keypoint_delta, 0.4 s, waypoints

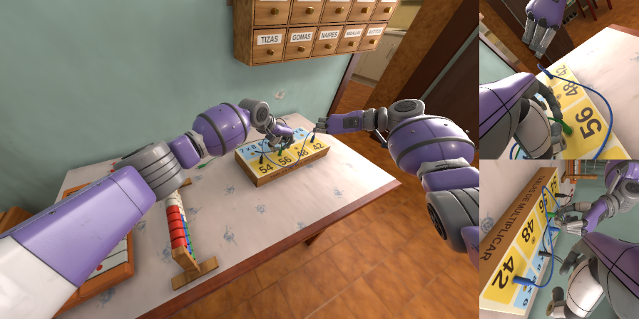R 309 335 518, -16 55 82, -98 0 -19, 11, tips 17 28 106, 18 65 107, 7 43 74, -10 40 66. L 155 394 459, 10 99 6, -87 12 -48, 0, tips 15 -37 104, 21 -55 107, 7 -44 64, -10 -42 57. Base. Camera 470, 0 69 72, 100 0 0

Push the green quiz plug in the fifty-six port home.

R500500501496500498505500500t500500500i500500500m500500500r500500499 L501484500487502494511499507t502511504i497488501m499501511r500503508 B500500500
